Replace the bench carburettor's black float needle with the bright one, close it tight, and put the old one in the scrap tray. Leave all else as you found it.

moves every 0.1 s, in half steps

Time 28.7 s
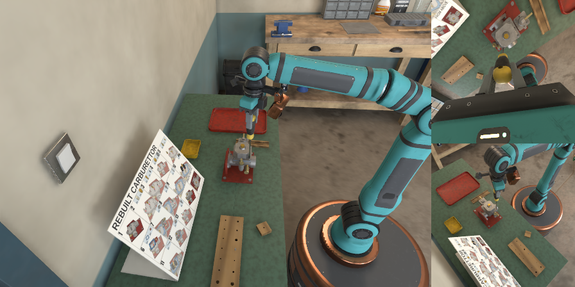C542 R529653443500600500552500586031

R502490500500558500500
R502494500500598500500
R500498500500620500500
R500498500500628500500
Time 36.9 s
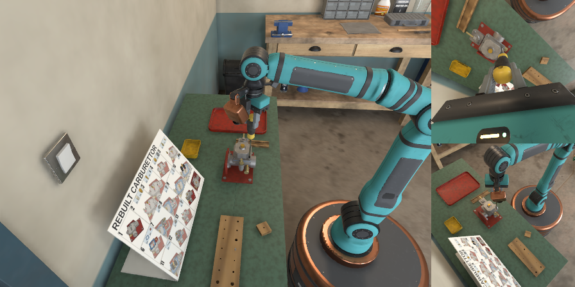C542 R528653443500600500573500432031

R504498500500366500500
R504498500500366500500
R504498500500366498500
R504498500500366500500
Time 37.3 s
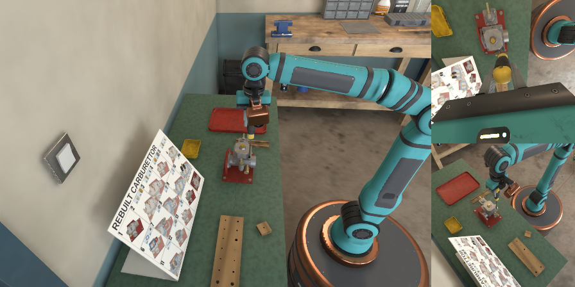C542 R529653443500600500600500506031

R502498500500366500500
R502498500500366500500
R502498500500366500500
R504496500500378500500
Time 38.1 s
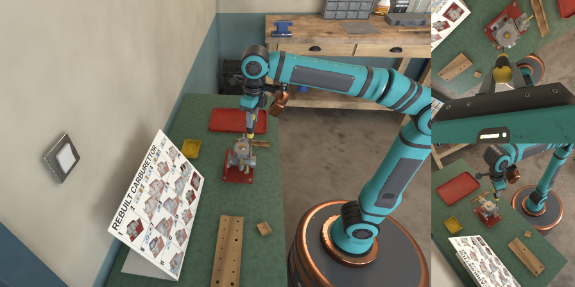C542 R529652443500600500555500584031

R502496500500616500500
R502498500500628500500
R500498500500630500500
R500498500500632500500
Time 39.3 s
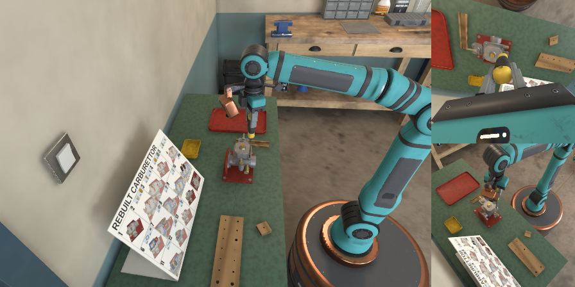C542 R528652444500600500519500402031

R504498500500630500500
R502498500502614500500
R502498500502588500500
R502502500502554500500
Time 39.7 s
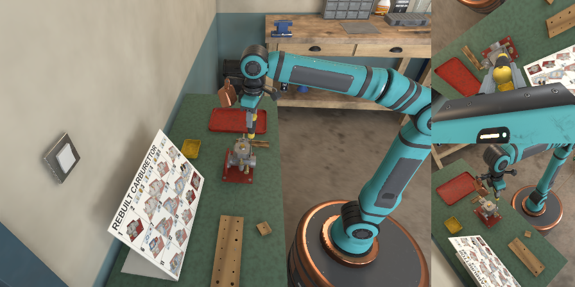C542 R528652444500600500455500411031

R502506500
hold
R502502500500502500500
hold
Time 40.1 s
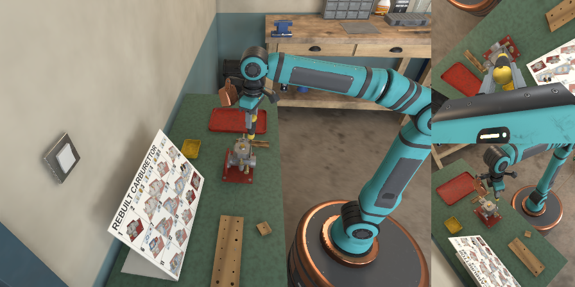C542 R528653444500600500450500414031

hold
hold
R502498500500454500500
R502498500498410500500
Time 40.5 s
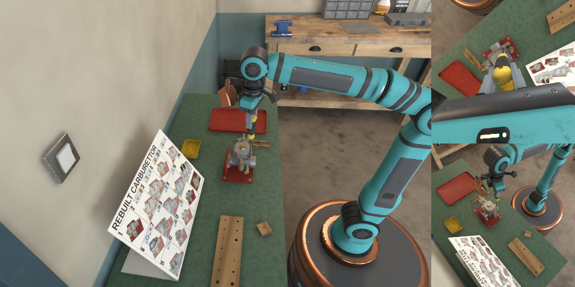C542 R528653444500600500461500408031

R502498498498374500500
R502498498498366500500
R504498498500364500500
R504498498500364500500
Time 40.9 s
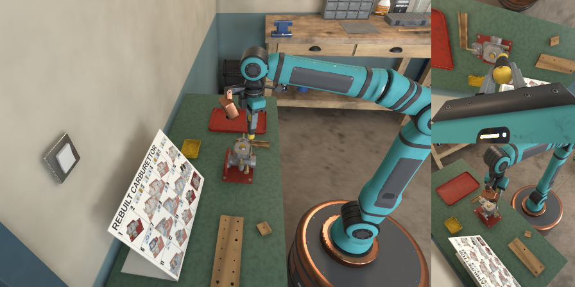C542 R528653443500600500539500408031

R504498498500366500500
R504498500500366500500
R502498500500366498500
R504498500500364498500
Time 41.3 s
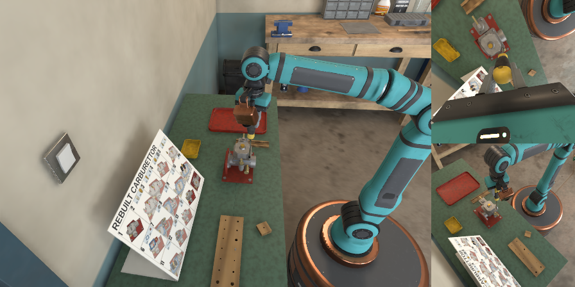C542 R528653443500600500590500456031

R504498500500364500500
R504498500500364500500
R504498500500366500500
R502498500500366500500
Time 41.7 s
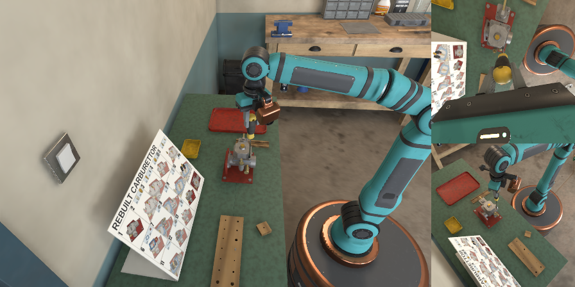C542 R529653443500600500590500545031

R502498500500366500500
R504494500500394500500
R502490500500438500500
R502488500500500500500
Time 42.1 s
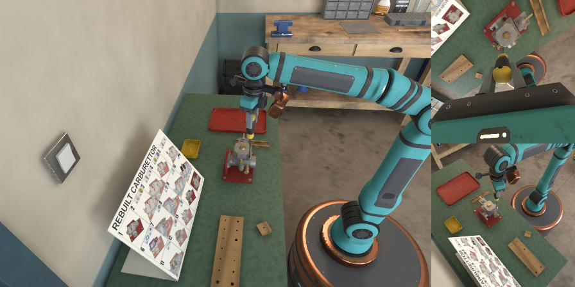C542 R529653443500600500551500586031

R502490500500556500500
R502494500500598500500
R502496498500622500500
R500496498500630500500
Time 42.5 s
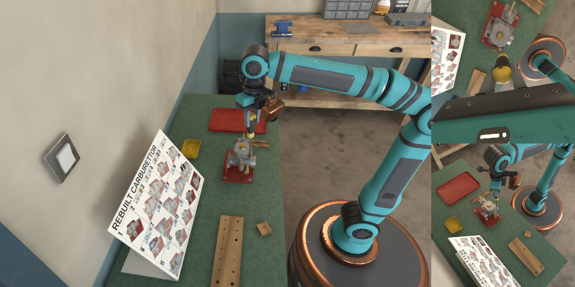C542 R529652443500600500589500545031

R500498500500632500500
R500498500500632502500
R502498500500632502500
R502496500500634502500
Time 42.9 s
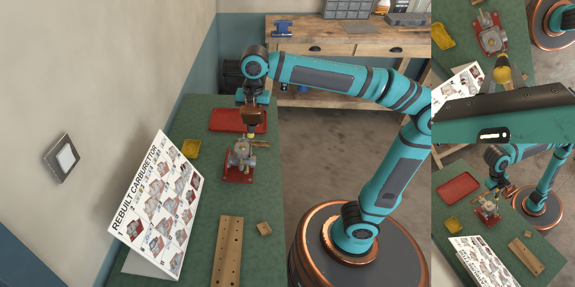C542 R528652443500600500594500467031

R502496502500634500500
R500498502500634500500
R502498502500634500500
R502498500500634500500
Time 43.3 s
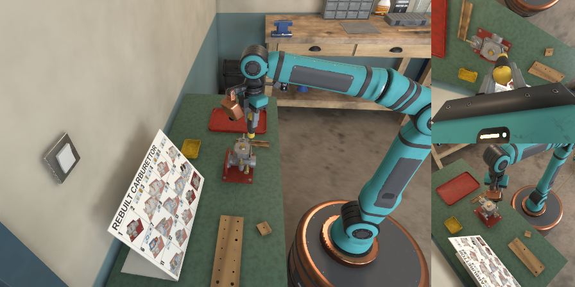C542 R528652443500600500541500409031

R502496502500634500500
R502496502500632500500
R502496502502624500500
R504498500502604500500
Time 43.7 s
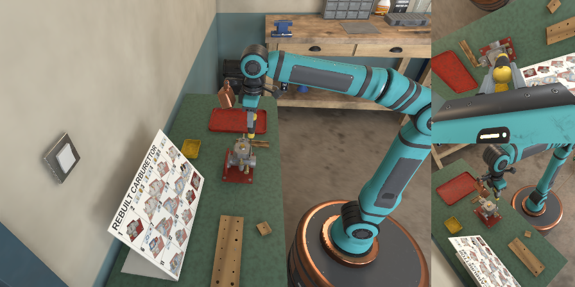C542 R528652444500600500465500406031

R504500500502576500500
R502504500
R502506500500516500500
hold
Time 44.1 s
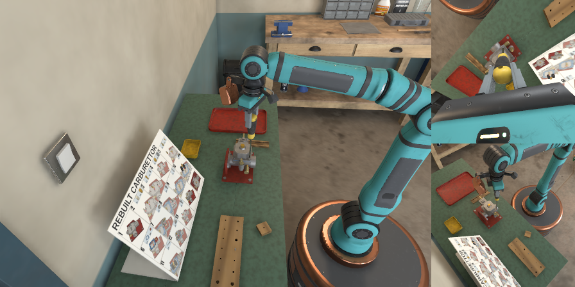C542 R528653444500600500443500418031

hold
hold
R502498500500456500500
R502498500500410500500
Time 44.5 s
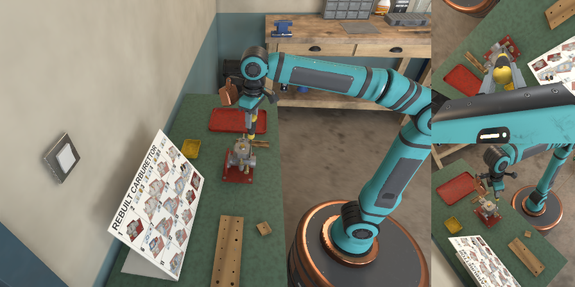C542 R528653444500600500453500412031

R502498498500374500500
R502498498500366500500
R502498498500366500500
R502498500498366500500
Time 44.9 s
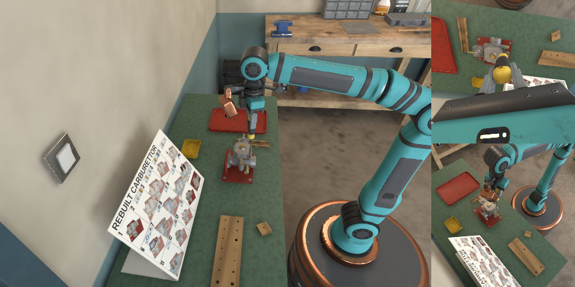C542 R528653443500600500521500402031

R504498500498366500500
R504498500500364500500
R504498498500364500500
R504498498500364500500
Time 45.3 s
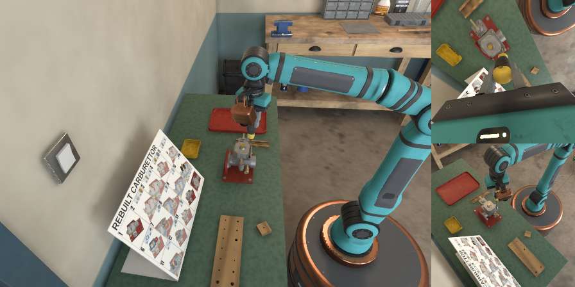C542 R528653443500600500590500457031

R502498500500366500500
R504498500500366500500
R504498500500366500500
R504498500500364500500
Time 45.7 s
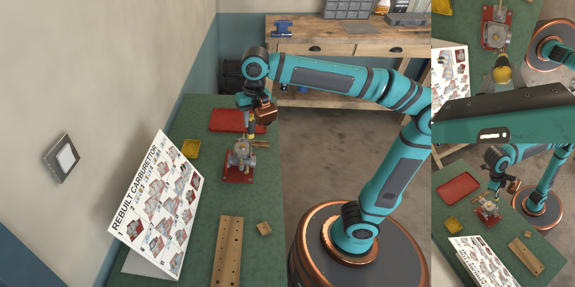C542 R529653443500600500593500536031

R504498500500364500500
R502494500500392500500
R502490500500438500500
R502488500500502500500
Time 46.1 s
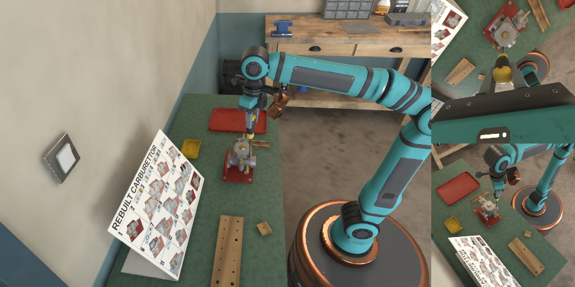C542 R529652443500600500558500581031

R502490500500558500500
R502494500500598500500
R500496500500620500500
R500498500500630500500
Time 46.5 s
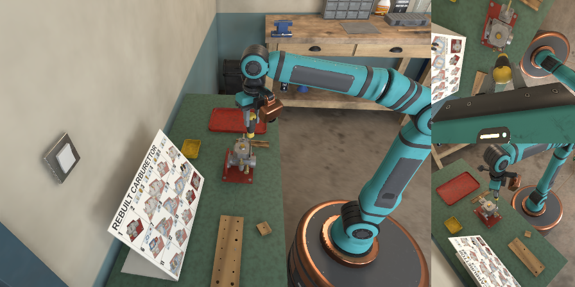C542 R529652443500600500593500537031

R500498500500632502500
R502498500500632502500
R502496500500632502500
R502496500500634500500
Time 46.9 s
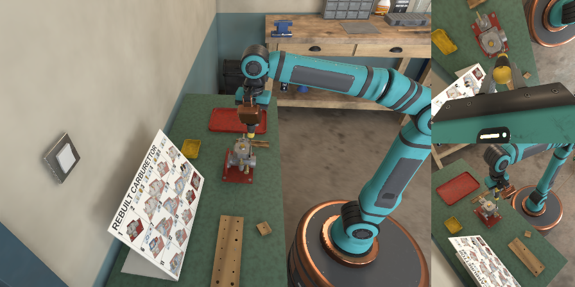C542 R528652443500600500591500459031

R500496500500634500500
R500498500500634500500
R502498502500634500500
R502498502500634500500
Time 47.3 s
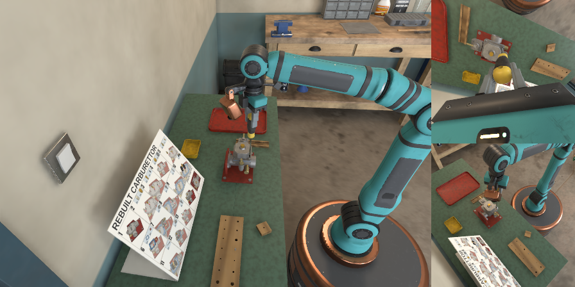C542 R528652443500600500533500406031

R504496502500634500500
R502496502502634500500
R504496500502624500500
R502498500502604500500
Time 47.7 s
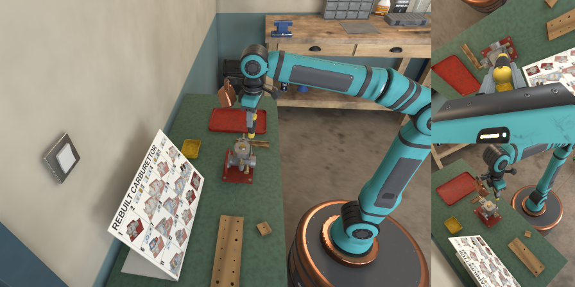C542 R528652444500600500457500410031

R504500500500574502500
R502504500500542502500
R504506500
R502504500
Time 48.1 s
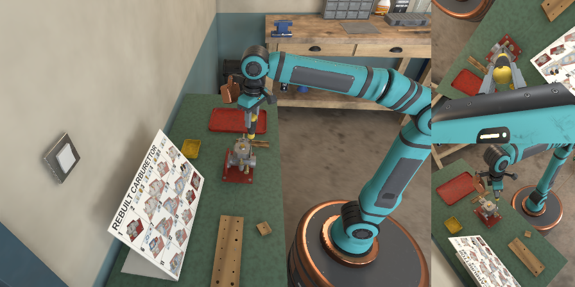C542 R528653444499600500435500424031

hold
hold
R502498500500456498500
R502498500500412500500
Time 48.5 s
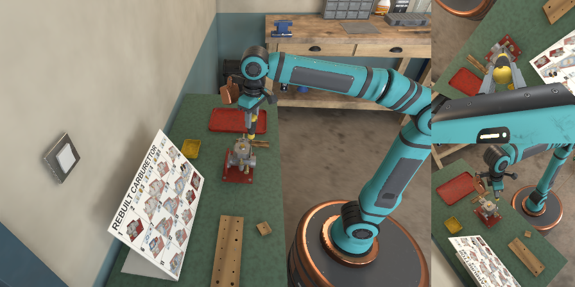C542 R528653444500600500445500416031

R502498498500378500500
R502498498500370500500
R502498498500370500500
R502498500500368500500
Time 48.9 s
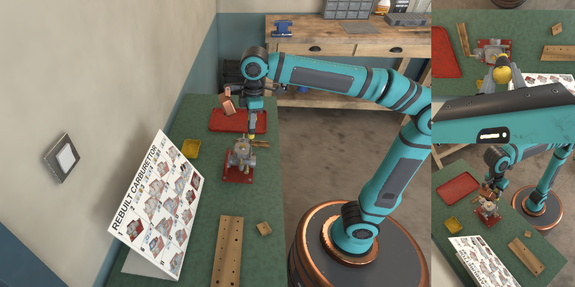C542 R528653443500600500519500402031

R504498500500368500500
R504498500500368500500
R504498498500370500500
R502498500500370500500
